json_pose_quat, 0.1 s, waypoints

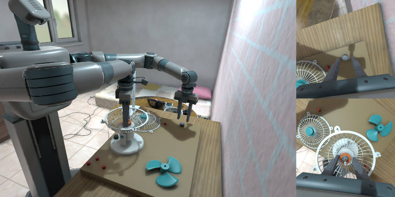R 448 163 175, 0 0 -100, 56 -83 0, 56. L 626 491 85, 0 0 -100, 100 3 0, 46. Base. Camera 889 -386 611, -46 78 -41, 85 52 3
{"right": {"position": [0.448, 0.163, 0.175], "rotation": [0.000, -0.957, -0.291, 0.002], "gripper": 0.056}, "left": {"position": [0.626, 0.491, 0.085], "rotation": [0.001, -0.698, -0.716, 0.001], "gripper": 0.046}, "base": [0.000, 0.000, 0.000]}

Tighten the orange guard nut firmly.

{"right": {"position": [0.448, 0.163, 0.174], "rotation": [0.001, -0.770, -0.638, 0.001]}, "left": {"position": [0.625, 0.491, 0.086], "rotation": [0.001, -0.701, -0.713, 0.001]}}
